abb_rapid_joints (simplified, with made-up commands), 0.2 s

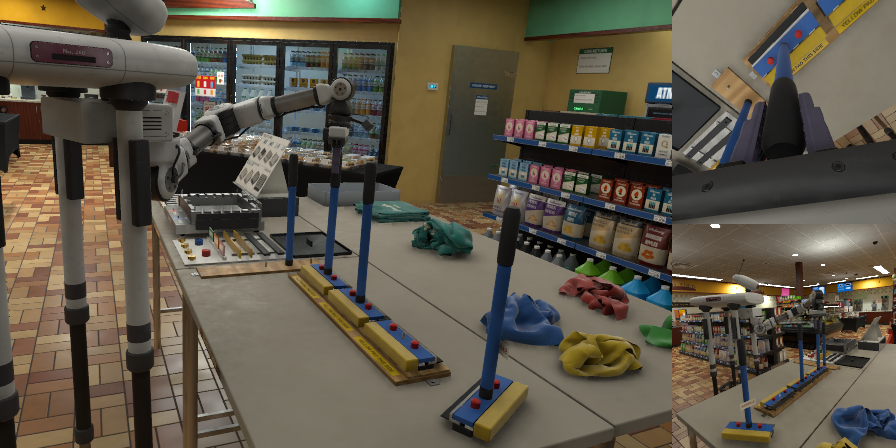R joints -30 108 74 85 72 107 -6, 749 -136 370, -1 1 -100, -81 -59 1, 29. Torso joints 680. Base. Camera -420 -1160 583, 73 64 -24, 66 -74 6
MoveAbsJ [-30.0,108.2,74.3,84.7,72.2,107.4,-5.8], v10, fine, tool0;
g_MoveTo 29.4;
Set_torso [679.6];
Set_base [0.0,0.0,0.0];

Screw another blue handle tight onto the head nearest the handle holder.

MoveAbsJ [-29.8,107.7,74.0,84.8,72.6,107.7,24.9], v10, fine, tool0;
g_MoveTo 22.7;
Set_base [-0.1,-0.1,0.0];
